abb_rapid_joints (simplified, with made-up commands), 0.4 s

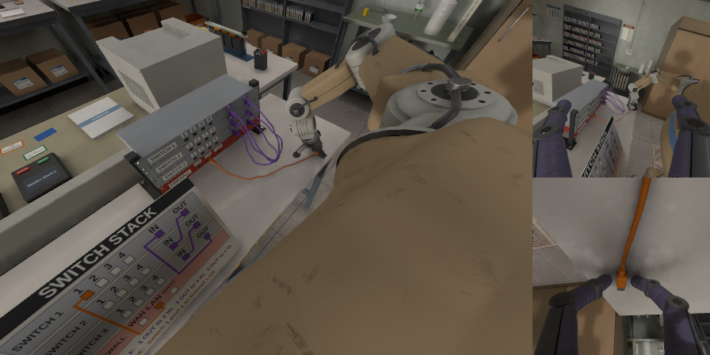R joints 79 65 -124 92 -68 -28 137, 241 -600 816, -13 -48 -87, 97 -25 0, 24, tips 0 -20 146, 0 20 146. L joints 36 75 -3 130 -31 37 -152, 318 181 1325, 20 -98 -7, -93 -21 30, 126, tips 0 75 146, 0 -74 147. Torso joints 556. Base. Head -50 56. Camera 62 -54 1414, 36 -43 -83, -77 -64 0
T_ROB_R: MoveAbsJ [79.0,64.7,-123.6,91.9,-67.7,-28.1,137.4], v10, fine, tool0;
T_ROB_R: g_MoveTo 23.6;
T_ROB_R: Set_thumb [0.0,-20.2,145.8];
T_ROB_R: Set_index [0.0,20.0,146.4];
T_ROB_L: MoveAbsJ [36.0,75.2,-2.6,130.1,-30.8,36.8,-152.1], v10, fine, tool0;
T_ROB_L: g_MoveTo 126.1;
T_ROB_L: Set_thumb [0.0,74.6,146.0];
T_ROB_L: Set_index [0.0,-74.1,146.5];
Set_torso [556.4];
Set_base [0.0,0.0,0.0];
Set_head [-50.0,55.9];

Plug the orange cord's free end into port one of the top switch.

T_ROB_R: MoveAbsJ [78.8,64.5,-123.7,91.7,-67.2,-28.1,137.2], v10, fine, tool0;
T_ROB_R: g_MoveTo 2.0;
T_ROB_R: Set_thumb [0.0,-14.2,145.9];
T_ROB_R: Set_index [0.0,13.6,146.4];
T_ROB_L: MoveAbsJ [36.3,75.1,-2.9,130.0,-31.0,36.7,-152.1], v10, fine, tool0;
Set_base [0.1,0.0,0.0];
